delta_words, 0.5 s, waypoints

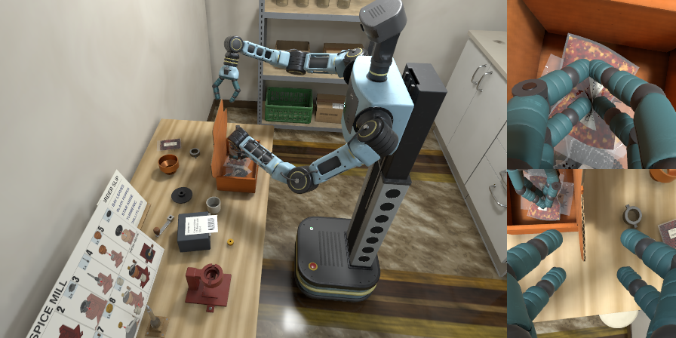R -120 800 1247, -18 87 -47, -98 -12 15, 46, tips 19 -31 131, 19 31 131, -19 31 131, -19 -32 131. L -61 1003 1112, -3 84 54, 100 0 6, 0, tips 19 4 133, 19 -7 134, -19 -8 132, -19 9 134. Base. Camera 1862, 0 70 71, 100 0 0

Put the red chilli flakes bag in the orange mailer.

R right 0 tipaway 0 close 1t500500500i500499500m500500500r500500500 L near 2 tipaway 0 open 1t500487494i500519491m500516493r500480491 B500500500
